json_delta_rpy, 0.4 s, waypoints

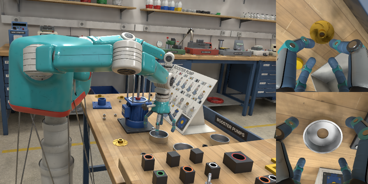R 499 -90 61, 0 0 -100, 17 99 0, 103, tips 0 -58 123, 58 0 123, 0 58 123, -58 0 123. L 550 499 79, -1 0 -100, 92 38 0, 39, tips 0 26 123, 26 0 123, 0 -26 123, -26 0 123. Base. Camera 442 -1094 498, -4 96 -27, 100 7 7

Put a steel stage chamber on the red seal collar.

{"right": {"position": {"x": -0.1, "y": 0.0, "z": -0.6}, "grip": 0.81, "thumb": {"thumb_x": 0.0, "thumb_y": 0.3, "thumb_z": -0.3}, "index": {"index_x": -0.1, "index_y": 0.0, "index_z": -0.5}, "middle": {"middle_x": 0.0, "middle_y": -0.2, "middle_z": -0.5}, "ring": {"ring_x": 0.1, "ring_y": 0.0, "ring_z": -0.5}}, "left": {"position": {"x": -0.4, "y": -0.4, "z": -30.3}, "rotation": {"roll": 0.0, "pitch": -0.2, "yaw": 0.1}, "thumb": {"thumb_x": 0.0, "thumb_y": -0.2, "thumb_z": -0.1}, "index": {"index_x": 0.4, "index_y": 0.0, "index_z": 0.6}, "middle": {"middle_x": 0.0, "middle_y": -0.4, "middle_z": 0.6}, "ring": {"ring_x": -0.5, "ring_y": 0.0, "ring_z": 0.7}}, "base": {"forward": -0.2, "left": 0.0, "turn_left": 0.0}}
